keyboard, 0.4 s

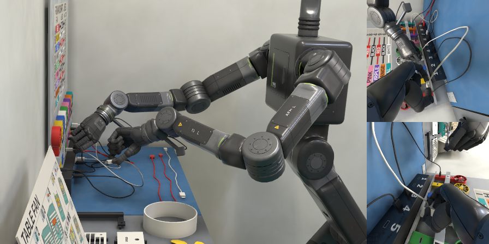R -323 502 1630, -76 64 -14, 19 0 -98, 0, tips 17 38 106, 18 57 108, 6 43 74, -10 40 66, -21 39 60. L -184 481 1473, -68 64 -35, 46 0 -89, 5, tips 16 -32 107, 21 -59 107, 6 -46 63, -10 -43 55, -22 -42 50. Base. Camera 601, 1 23 97, 100 -6 0

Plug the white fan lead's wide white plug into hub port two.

R> a9 r3 index 1 -1 0 L> x5
